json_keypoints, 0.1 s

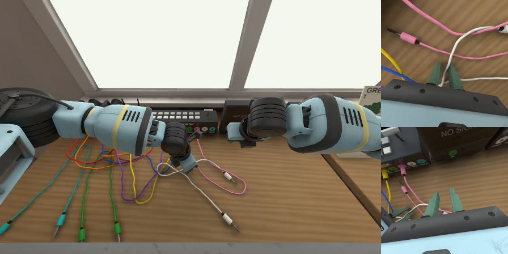R 490 -169 127, 43 0 -91, 0 -100 0, 26. L 444 8 17, 11 -18 -98, -86 -51 0, 20. Base. Head 0 46. Camera 190 0 503, 70 0 -72, 0 -100 0
{"right": {"points": [439.0, -168.9, 235.5, 490.1, -146.2, 126.9, 490.0, -192.3, 127.0]}, "left": {"points": [430.8, 29.6, 134.3, 426.8, -1.9, 16.8, 461.3, 18.7, 17.0]}, "base": [0.0, 0.0, 0.000], "head": [0.000, 0.798]}

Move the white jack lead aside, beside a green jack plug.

{"left": {"points": [430.8, 29.6, 131.7, 427.0, -2.0, 14.3, 461.4, 18.6, 14.5]}, "base": [0.1, 0.1, 0.000]}
